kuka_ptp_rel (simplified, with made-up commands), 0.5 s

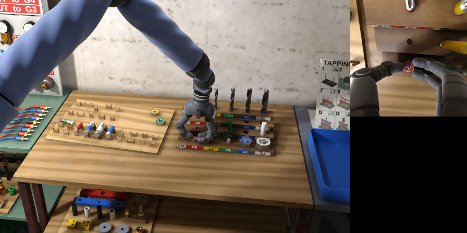R joints -12 123 -85 84 15 40 -118, 139 -1070 27, 6 5 -100, -76 -65 -8, 17, tips 0 -22 158, 15 18 160, -15 18 160. Torso joints 662. Base. Camera -827 -118 967, 64 -56 -53, -66 -76 1

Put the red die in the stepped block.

PTP_REL {A1 -0.05, A2 -0.04, A3 0.08, A4 0.04, A5 -0.04, A6 -0.08, A7 0.00}
GRIP(22.9)
SET_thumb({thumb_x 0.0, thumb_y -8.0, thumb_z 2.1})
SET_index({index_x 0.0, index_y 6.5, index_z 1.5})
SET_middle({middle_x 0.0, middle_y 7.3, middle_z 2.0})
